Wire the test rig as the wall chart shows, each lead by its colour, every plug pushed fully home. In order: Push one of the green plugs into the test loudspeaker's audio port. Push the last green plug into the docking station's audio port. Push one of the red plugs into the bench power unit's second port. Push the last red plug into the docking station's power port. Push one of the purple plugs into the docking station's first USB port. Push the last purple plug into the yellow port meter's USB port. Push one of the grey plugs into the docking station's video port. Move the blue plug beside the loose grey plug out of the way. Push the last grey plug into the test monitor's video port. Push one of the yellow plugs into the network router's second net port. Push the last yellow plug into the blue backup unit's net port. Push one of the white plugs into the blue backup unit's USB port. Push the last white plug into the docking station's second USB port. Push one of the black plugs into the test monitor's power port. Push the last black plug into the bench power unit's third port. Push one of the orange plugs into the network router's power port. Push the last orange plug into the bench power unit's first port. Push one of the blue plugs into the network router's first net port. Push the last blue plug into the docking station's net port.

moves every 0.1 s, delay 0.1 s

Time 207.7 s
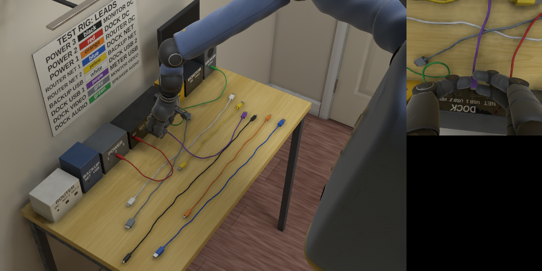C544 R469833603485597518443507418004t500484660i515506661m485514661e573692606

Rt500506497i500496498m500495498
Rt500505497i500497498m500496498
hold
R500498499
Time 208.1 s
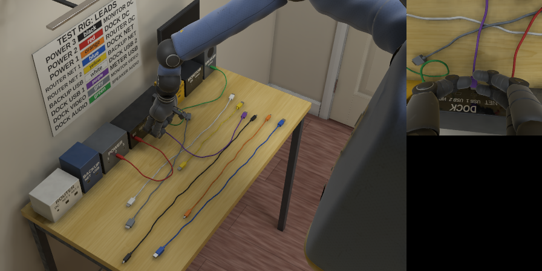C544 R468834603485597519442507419004t500484660i515507661m485514661e572692605

R493499503501499501500i500496498
R487500507501498502500
R489500506
R494500503
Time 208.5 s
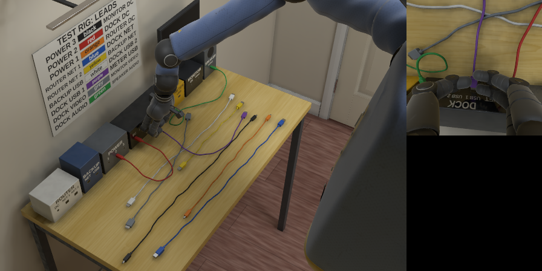C544 R464834606483597519443506418005t500484660i515507661m485514661e571692604

R496499500501500500500m500495498
R497498501m500496498
R496498501t500506497m500495498
R496498501t500507496i500495497
